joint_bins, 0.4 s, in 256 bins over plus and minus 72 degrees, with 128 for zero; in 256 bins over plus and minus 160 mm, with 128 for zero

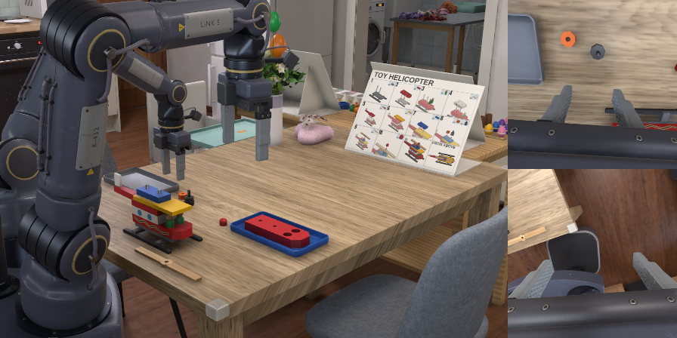R joints -24 5 -6 90 -18 91 19, 385 -203 358, 0 0 -100, 0 -100 0, 110. L joints 12 35 -13 82 -14 56 -4, 502 404 104, 0 0 -100, 20 -98 0, 55. Torso joints 465. Base. Camera -161 -1186 693, 47 82 -32, 87 -50 0

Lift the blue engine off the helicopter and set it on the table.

128 128 128 128 128 128 128 255 124 109 141 156 115 125 85 128 128 128 128 128
